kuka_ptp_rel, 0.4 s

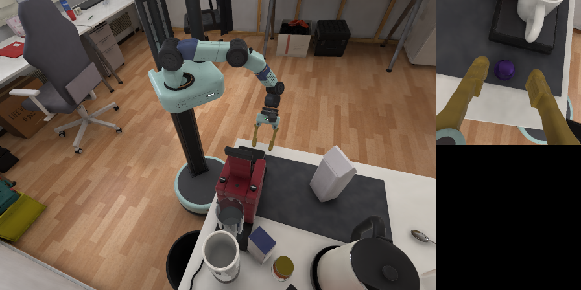R joints -62 85 60 134 -61 141, 332 212 64, 46 -48 -75, -72 -69 0, 49. Torso joints 769. Camera 768 -126 726, -61 21 -77, 42 90 -9

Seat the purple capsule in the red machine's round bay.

PTP_REL {A1 2.66, A2 6.20, A3 -4.54, A4 -2.37, A5 2.21, A6 0.28}
